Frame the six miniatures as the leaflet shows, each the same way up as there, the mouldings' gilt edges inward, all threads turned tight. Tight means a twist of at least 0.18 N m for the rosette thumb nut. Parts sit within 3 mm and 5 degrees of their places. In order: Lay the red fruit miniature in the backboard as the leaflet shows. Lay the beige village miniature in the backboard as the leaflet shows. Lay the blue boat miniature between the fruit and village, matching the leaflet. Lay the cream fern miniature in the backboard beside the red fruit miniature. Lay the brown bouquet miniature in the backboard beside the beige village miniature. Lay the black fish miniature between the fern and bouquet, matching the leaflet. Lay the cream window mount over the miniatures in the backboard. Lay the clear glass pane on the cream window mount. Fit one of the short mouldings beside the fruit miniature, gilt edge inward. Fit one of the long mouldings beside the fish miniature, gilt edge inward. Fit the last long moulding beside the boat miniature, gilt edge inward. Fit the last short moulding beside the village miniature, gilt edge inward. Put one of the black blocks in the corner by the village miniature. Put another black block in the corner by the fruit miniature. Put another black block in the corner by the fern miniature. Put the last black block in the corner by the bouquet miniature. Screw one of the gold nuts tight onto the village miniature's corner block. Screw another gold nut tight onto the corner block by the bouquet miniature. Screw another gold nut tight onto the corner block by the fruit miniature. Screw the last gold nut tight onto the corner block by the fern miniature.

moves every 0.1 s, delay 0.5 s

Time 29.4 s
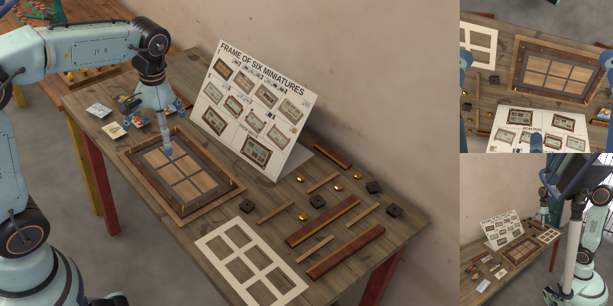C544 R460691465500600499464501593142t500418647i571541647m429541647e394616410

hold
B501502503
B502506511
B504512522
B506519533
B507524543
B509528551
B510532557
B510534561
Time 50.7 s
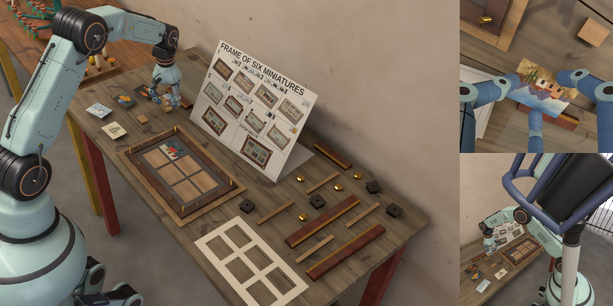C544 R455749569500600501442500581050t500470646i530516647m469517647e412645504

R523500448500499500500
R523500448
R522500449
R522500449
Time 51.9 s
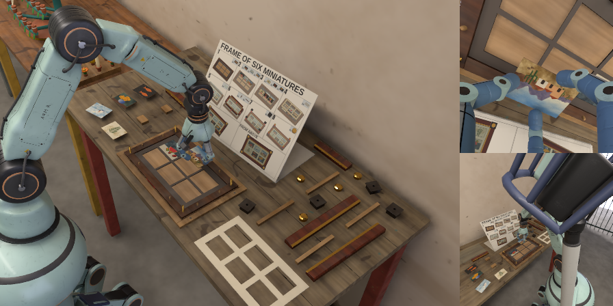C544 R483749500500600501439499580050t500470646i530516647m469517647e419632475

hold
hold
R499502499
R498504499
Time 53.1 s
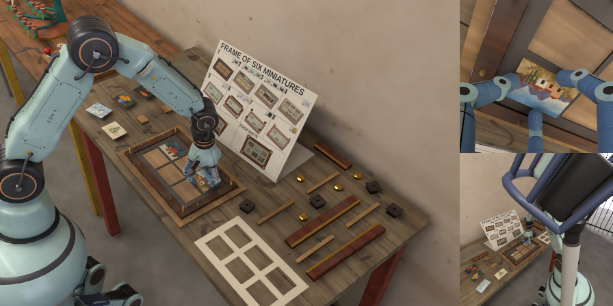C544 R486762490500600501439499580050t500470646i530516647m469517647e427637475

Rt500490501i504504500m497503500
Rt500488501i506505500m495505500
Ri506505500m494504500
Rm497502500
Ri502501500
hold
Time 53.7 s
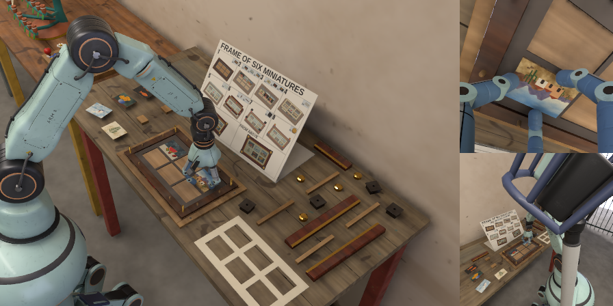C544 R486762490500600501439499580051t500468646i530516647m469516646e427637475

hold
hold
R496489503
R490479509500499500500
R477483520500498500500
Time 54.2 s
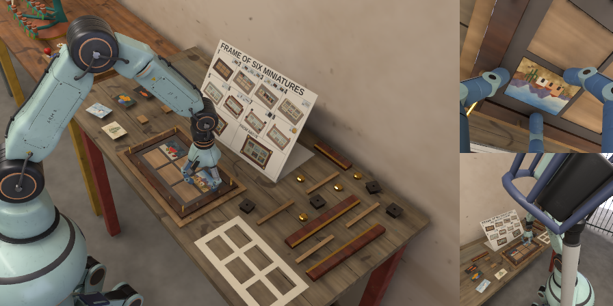C544 R486762490500600501439499580068t500458647i536521647m464521646e427637475

R465492531499497500500
R460497536499496500500
R457498538500496501500
R457499537501496501500
R458499537501496501500
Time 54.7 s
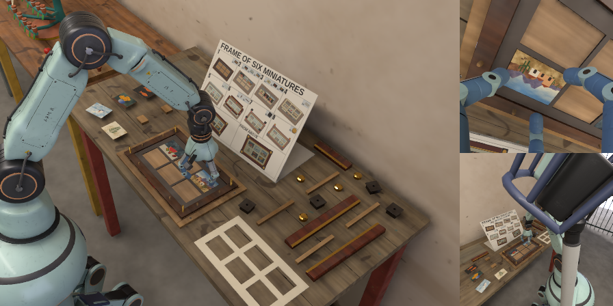C544 R483756493500600501439500579068t500458647i537521647m464521646e424634474

R458499537500496501500
R458499537500497501500
R457499538501497501500
R459499537501496501500
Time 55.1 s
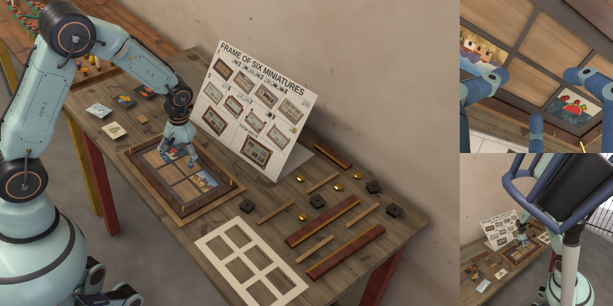C544 R466755509500600500434501575068t500458647i537521647m464521646e414630479

R458499537501496501500
R458499537501496501500
R457499538500496501500
R458499537500497501500
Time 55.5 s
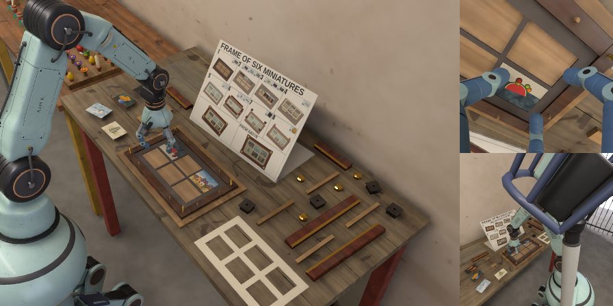C544 R447755525500600499430501572068t500458647i537521647m464521646e406628483

R458499537501497500500
R459499537501496501500
R458499538500496501500
R459500537500497501500
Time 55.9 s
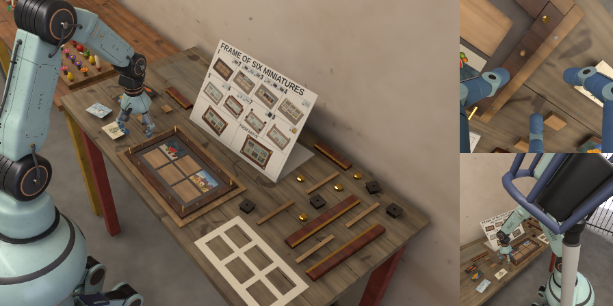C544 R429754542500600500426500567068t500458647i537521647m464521646e400629488

R459499536501497501500
R461499534501496501500
R469499527
R480500519501498500500
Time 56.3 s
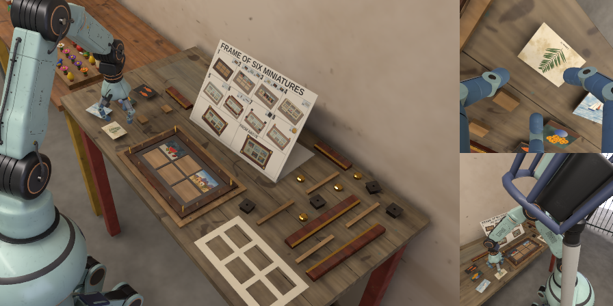C544 R411753559500600500423500563068t500458647i537521647m464521646e395632496

R490500510
R497500503
hold
hold
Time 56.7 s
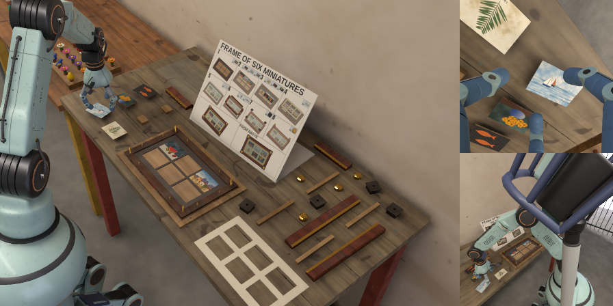C544 R394753574500600500420500560068t500458647i537521647m464521646e389637505

R500511500
R500521499500499500500
R500521499
R500515500500499500500
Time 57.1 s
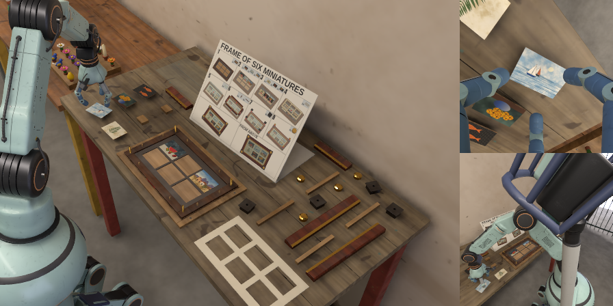C544 R391753578500600500419500559068t500458647i537521647m464521646e387639508

R500509500
R500506500
R500504500
R500502500
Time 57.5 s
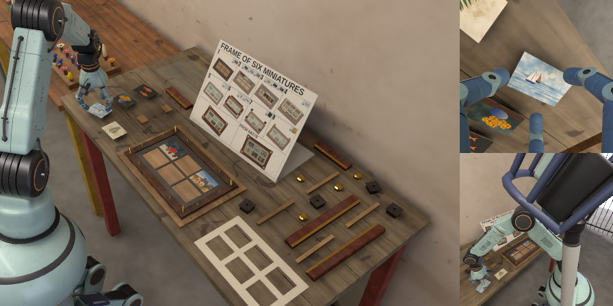C544 R391759578500600500418500558068t500458647i537521647m464521646e387641510

hold
hold
R500501500
hold
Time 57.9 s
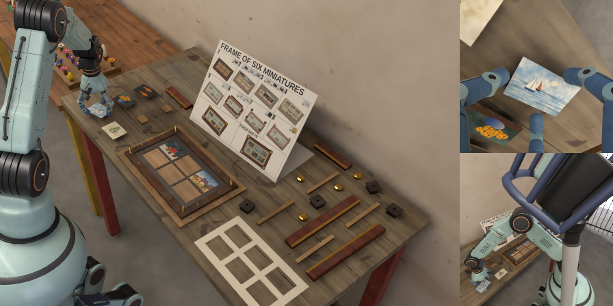C544 R391763578500600500418500557068t500458647i537521647m464521646e387643513

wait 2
Rt500506500i495498500m504498500
hold
Rt500506500i495497500m504498500
Rt500506500i496497500m504498500
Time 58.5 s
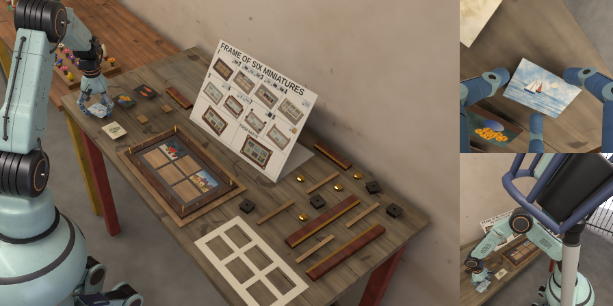C544 R391763578500600500418500557068t500458647i537521647m464521646e387643513

Rt500506500i496497500m504498500
Rt500501500i499500500m504498500
Rm501499500
Rt500505499i495497499m504497499
Rt500508498i492496498m507496498
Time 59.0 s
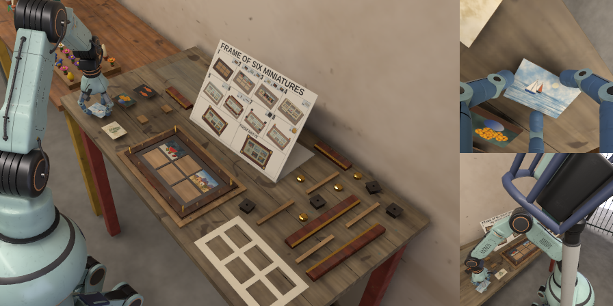C544 R391763578500600500418500557058t500464647i532519647m468519646e387643513

hold
hold
Rt500502499
hold
R500500500
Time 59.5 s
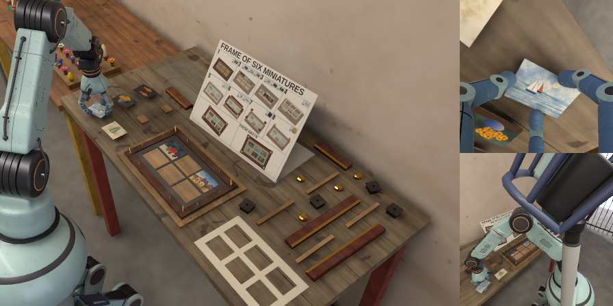C544 R391763578500600500418500557054t500467647i531517647m469518647e387643513

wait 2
R500489500
R502480498500503500500
R512481490500515500500
R524488482500528500500
R531494476499536501500
R533499474499540501500
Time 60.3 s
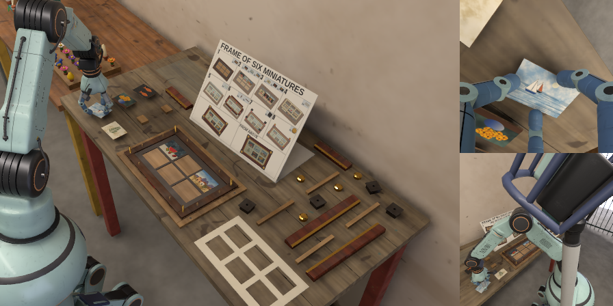C544 R391763578500600500418500557050t500471646i530517647m469517647e387643513

R534500473499541500500
R533500473499541500500
R533500473499540500500
R533500473499540500500
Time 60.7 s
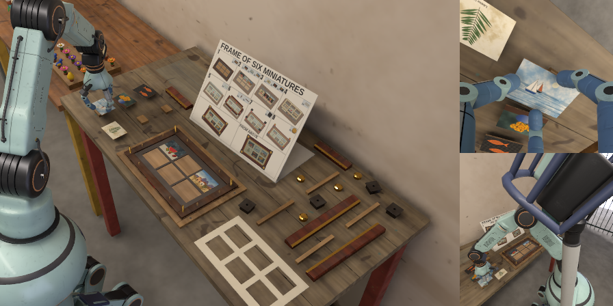C544 R397756572500600501438499578050t500471646i530517647m469517647e389638507

R533500474500541499500
R534500473500541499500
R533500473499541500500
R533500473499541500500
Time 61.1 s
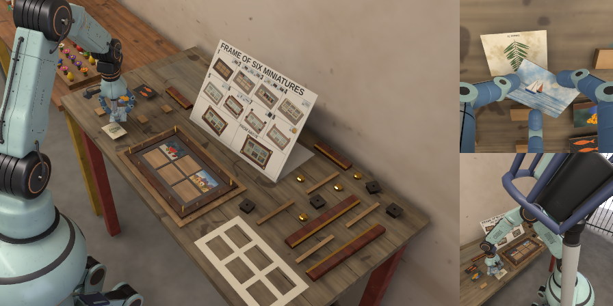C544 R412755560499600500496500600050t500471646i530517647m469517647e395634500

R533500474499540500500
R534500473499541500500
R534501473499541500500
R534501473500541499500
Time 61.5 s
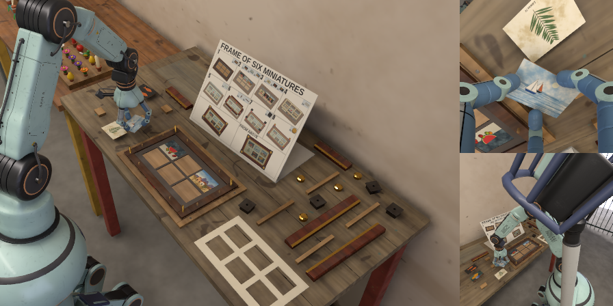C544 R426756548500600501555500584050t500471646i530517647m469517647e399631493

R534500473500541499500
R533500473499540500500
R533500473499540500500
R533500473499541500500
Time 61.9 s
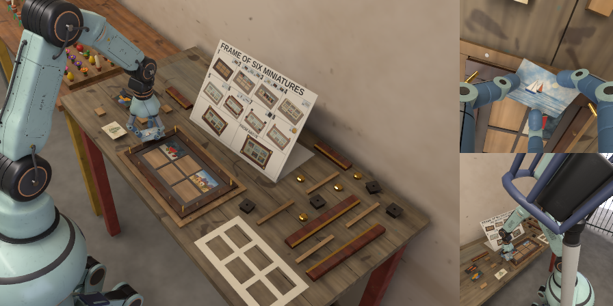C544 R440755536499600500593501536050t500471646i530517647m469517647e404630489

R533500473500541500500
R531502476500537499500
R522509483499526499500
R512515490499515500500
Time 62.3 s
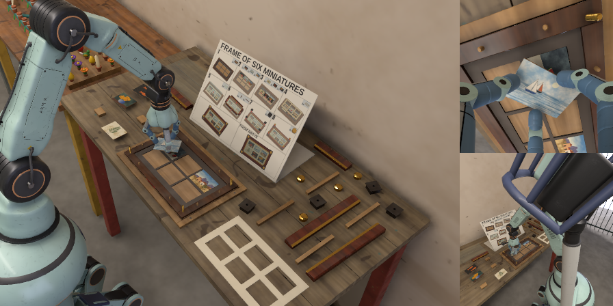C544 R455756524499600500597501476050t500471646i530516647m469517647e409630485

R505511496
R501504499500502499500
R500500500500500499500
R500499500
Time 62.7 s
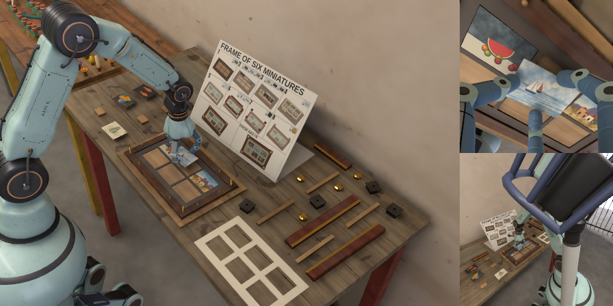C544 R468756512500600501567501426050t500471646i530516647m469517647e415632481

hold
R500502501
R501505501
R501505501
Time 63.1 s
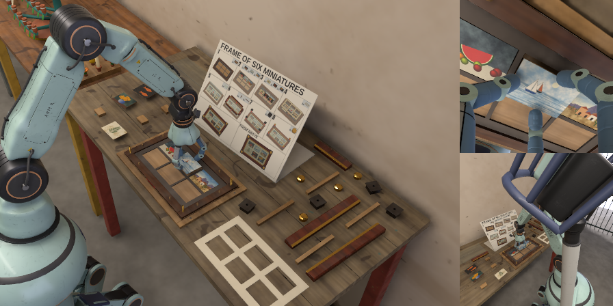C544 R470760511500600500560500420050t500471646i530516647m469517647e418634482

R501503501
R500502501
hold
R500501500
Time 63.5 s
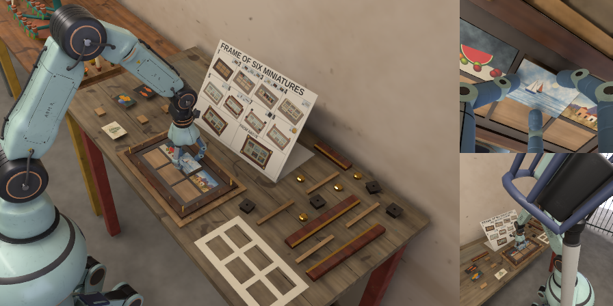C544 R470761511500600500561500421050t500471646i530516647m469517647e418634482

hold
hold
Ri493497498
Rt500499500i496499499m504499499
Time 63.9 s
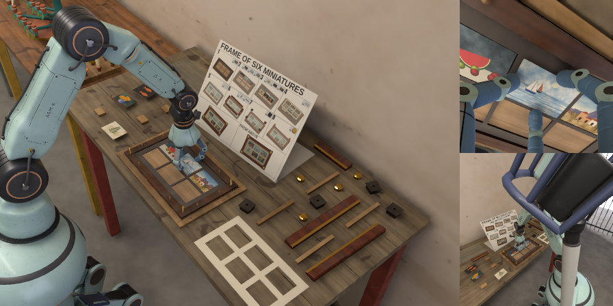C544 R471762511500600500561500421050t500471646i530516647m469517647e419635483

Rt500492501i502502500m499502500
Rt500488501i506504500m495504500
Rt500489501i506505500m495505500
Rt500494500m496503500
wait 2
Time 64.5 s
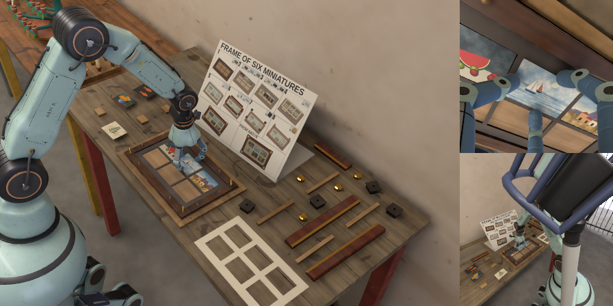C544 R471762511500600500561500421050t500471646i530516647m469517647e420635483

hold
hold
Rt500512500i490494500m510494500
R500500499
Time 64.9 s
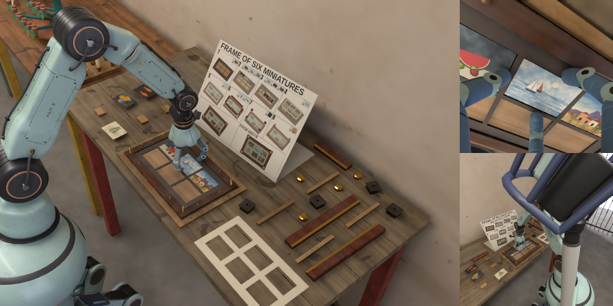C544 R471762511500600500561500421067t500458647i536521647m464521647e420635483

Rt500505500i496498500m504498500
R501500499t500504499i494496499m506497499
Rt500505499i494496498m506496498
Rt500503500i497498500m503498500
Rt500502500i498499500m502499500
Rt500499501i501501501m499501501
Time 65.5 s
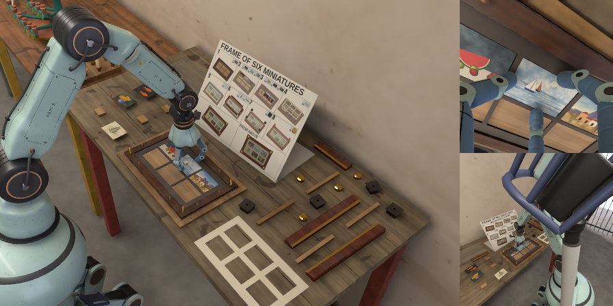C544 R471762511500600500561500421049t500468647i528517647m472516647e420635483

hold
hold
R499500500
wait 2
R500500499
hold
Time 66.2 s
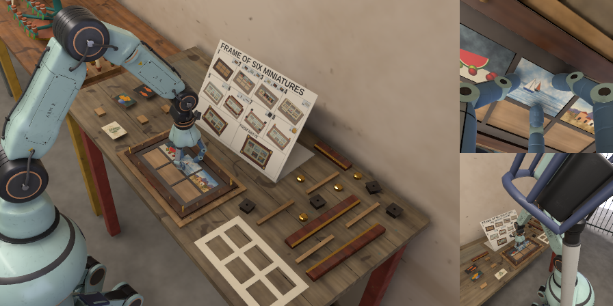C544 R471762511500600500561500421041t500471647i525514646m475514646e420635483

hold
hold
Rt500489500i511506500m489506500
Rt500487500m488506500
Ri510505500
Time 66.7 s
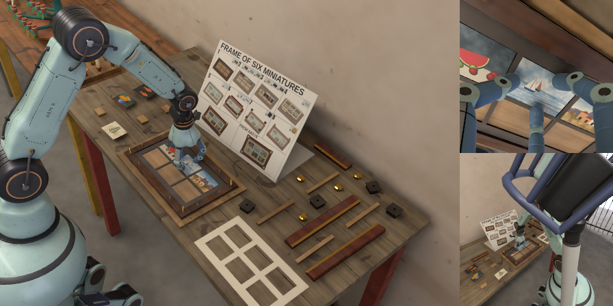C544 R471762511500600500561500421042t500471647i525514646m475515646e420635483

hold
Ri502501500
hold
hold
hold
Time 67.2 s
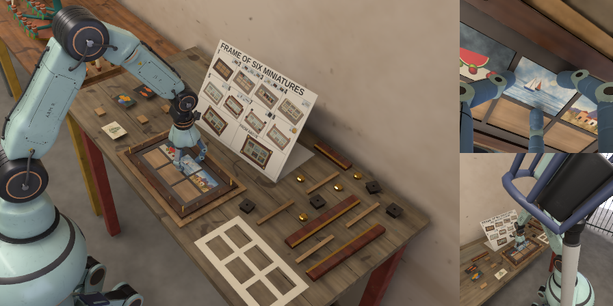C544 R471762511500600500561500421058t500462647i532518647m468518647e420635483

R496489502
R490479506
R476482515500499500500
R462491524
R455496528
R454497529500499500500
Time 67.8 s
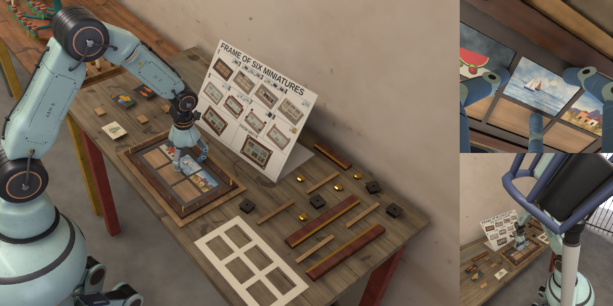C544 R471762511500600500561500421068t500458647i536521647m464521646e420635483

R454498529
R455498528500499501500
R454498528
R454498529500499501500
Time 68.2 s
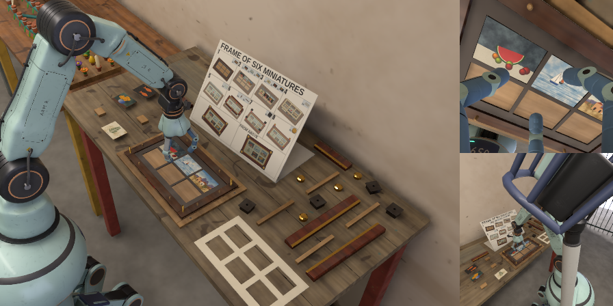C544 R461756517500600500562500421068t500458647i536521647m463521646e412630482

R454498529501498501500
R454499529
R455499528
R458498526500499501500
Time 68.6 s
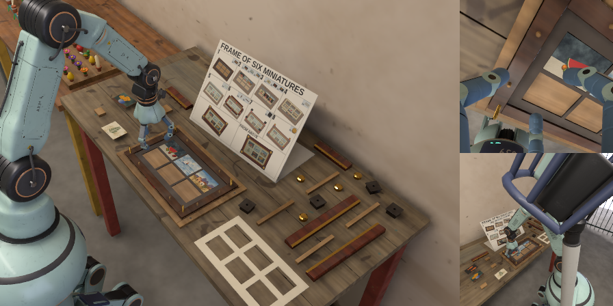C544 R441754530501600500563499422068t500458647i536521647m463521646e403628485

R467498521
R477500514
R488500508
hold
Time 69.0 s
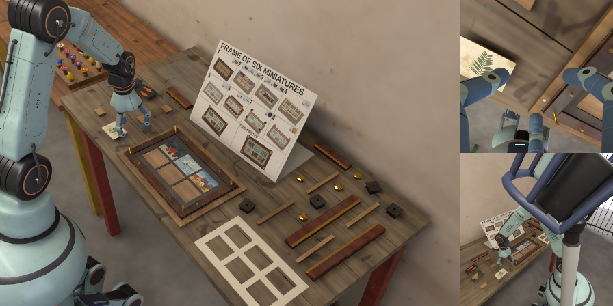C544 R421754543501600500564499423068t500458647i536521647m463521646e397628489

hold
hold
R501511499
R501521499
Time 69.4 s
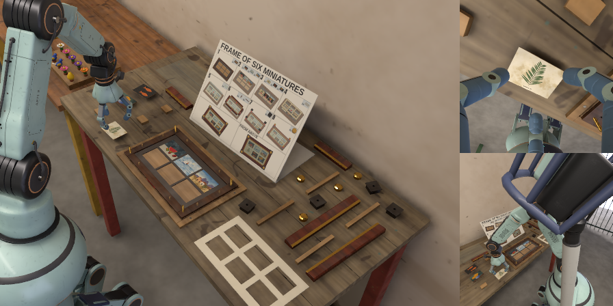C544 R407753553501600500565499424068t500458647i536521647m463521646e392629493

R501520500500499500500
R500514500
R500510500
R500506500
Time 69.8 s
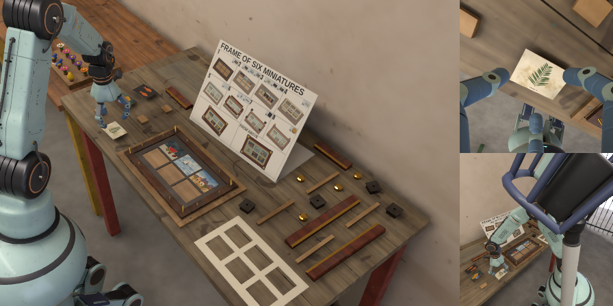C544 R406753553500600500565500424068t500458647i536521647m463521646e392629493

R500504500
hold
R500501500
hold
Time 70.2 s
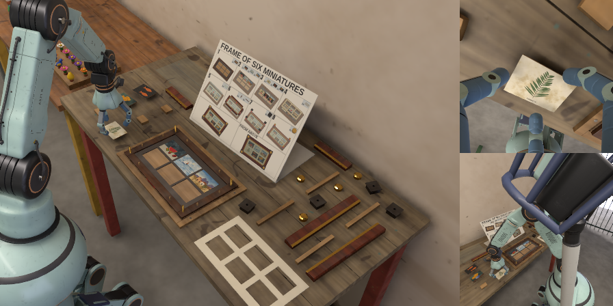C544 R406761553500600500565500424068t500458647i536521647m463521646e394632498

hold
hold
hold
R500501500
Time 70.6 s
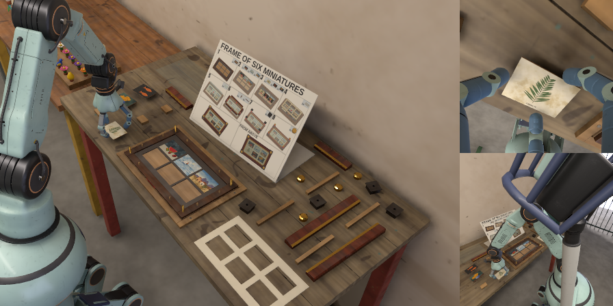C544 R406763553500600500565500424068t500458647i536521647m463521646e394633499

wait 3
Rt500506500i496498500m504498500
hold
Rt500506500i496498500m504498500
Rt500506500i496498500m504498500
Rt500506500i496498500m504498500
Rt500501500i499500500m501500500
